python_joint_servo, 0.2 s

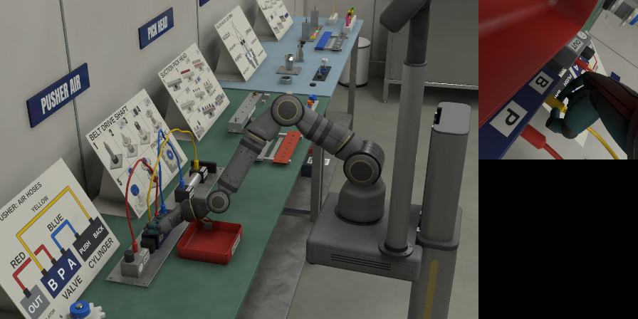R joints -1 51 30 101 3 -42 -109, 619 246 70, 93 -21 -29, 20 98 -7, 5, tips 14 27 90, 15 52 93, 6 38 52. Torso joints 570. Camera -166 1662 1058, 30 -84 -44, -94 -33 -2
arm.servo_j([-0.021, 0.897, 0.525, 1.762, 0.050, -0.729, -1.897])
arm.gripper.move(0.005)
arm.move_thumb(0.014, 0.027, 0.090)
arm.move_index(0.015, 0.052, 0.093)
arm.move_middle(0.006, 0.038, 0.052)
torso.move(0.570)

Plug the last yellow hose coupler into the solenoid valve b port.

arm.servo_j([-0.021, 0.898, 0.525, 1.760, 0.048, -0.728, -1.896])
arm.gripper.move(0.013)
arm.move_thumb(0.014, 0.019, 0.091)
arm.move_index(0.014, 0.059, 0.092)
arm.move_middle(0.006, 0.037, 0.056)
